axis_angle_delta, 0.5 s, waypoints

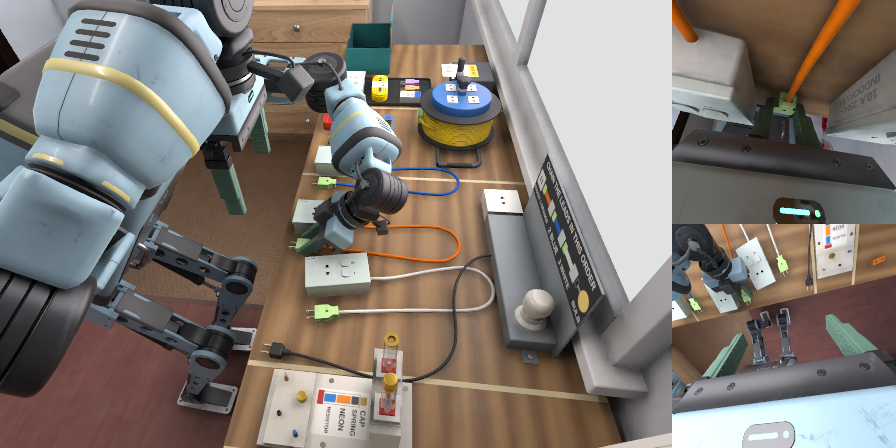R 390 -187 314, 0 0 -100, 0 -100 0, 110. L 409 -48 19, -70 -1 -71, 0 -100 0, 27. Base. Camera 566 -569 634, -12 68 -72, 99 13 -5

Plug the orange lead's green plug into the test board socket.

right position: 0.0 0.0 0.0
left position: 3.1 1.0 7.6; rotation: 0.00 -1.00 0.00 19.1; gripper: 0.0
